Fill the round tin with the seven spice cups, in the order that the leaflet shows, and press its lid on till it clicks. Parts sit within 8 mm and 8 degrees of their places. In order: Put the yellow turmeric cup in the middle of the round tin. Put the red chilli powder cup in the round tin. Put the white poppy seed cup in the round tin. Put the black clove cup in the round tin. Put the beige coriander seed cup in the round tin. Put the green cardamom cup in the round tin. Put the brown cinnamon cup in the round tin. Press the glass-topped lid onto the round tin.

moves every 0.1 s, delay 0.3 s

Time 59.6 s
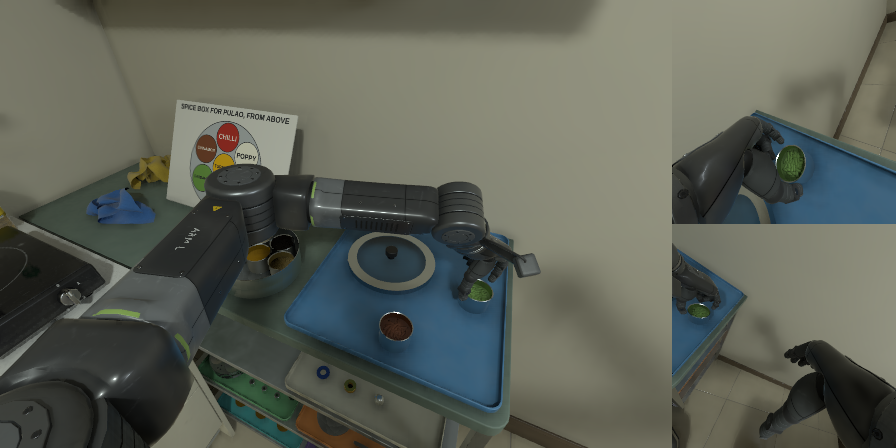C537 R599565284500600500557500583096t515488623i521606624m504606625r487607622l472604602e629543203 L566610350500600500414500449044t515494624i515413625m506456574r490460566l479461560e466558347

Lt500496500i500505500
Li500505500
Lt500501500i500505500
Lt501498500i501504500
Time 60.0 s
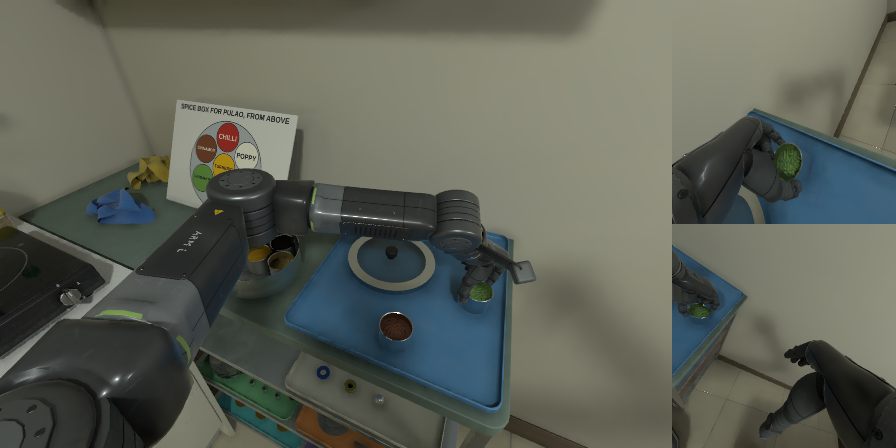C537 R599565284500600500557500583096t515488623i521606624m504606625r487607622l472604602e629543203 L566613350500600500414500449037t515489624i515419625m506456574r490460566l479461560e466560347

Lt501492499i501507499m500500498r500499498l500500498
Lt501487499i502510499m500500497r500500497
Li501510499m500500497r500500497l501500497
L499494500t500487499i501512498m500500497r500500497
L499486500m500500497r500500497l501499497
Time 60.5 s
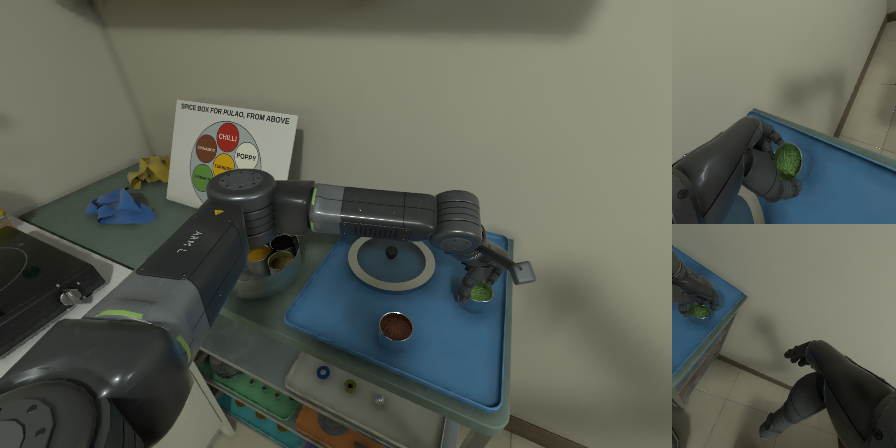C537 R599565284500600500557500583096t515488623i521606624m504606625r487607622l472604602e629543203 L566613350500600500414500449034t515488624i515422625m506456573r490460565l479461559e466560347

L496474500500501500500m500500497r500500497
L492462500500503500500e492479501
L481459502500505500500m500500497r500499497l500500498
L464467504500507500500
